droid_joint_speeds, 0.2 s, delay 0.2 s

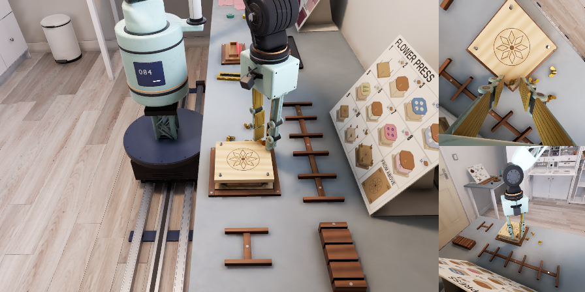R joints -32 44 92 0 43 86, 745 448 74, 0 0 -100, -81 -59 0, 39. Torso joints 22. Base. Camera 1473 364 674, -75 -4 -65, -2 100 -4

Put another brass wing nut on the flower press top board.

[0.00, 0.00, 0.00, 0.00, 0.00, -1.55, 0.78, 0.000, 0.000, 0.000, 0.00]
